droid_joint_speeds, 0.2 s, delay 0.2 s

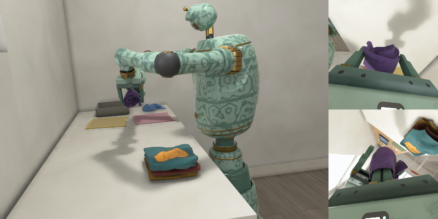R joints 102 34 -111 111 44 -1 174, 476 59 1062, 22 92 -32, -68 -10 -73, 3. L joints 99 32 -86 98 -106 97 112, 474 67 1051, -7 -30 -95, 97 -25 1, 87. Torso joints 332. Base. Camera 506 1371 1282, -13 -97 -22, -99 15 -6

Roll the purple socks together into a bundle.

[0.00, 0.00, 0.00, 0.00, 0.00, 0.00, 0.00, 1.00, 0.00, 0.00, 0.00, 0.00, 0.00, 0.00, 0.00, 0.24, 0.000, 0.000, 0.000, 0.00]
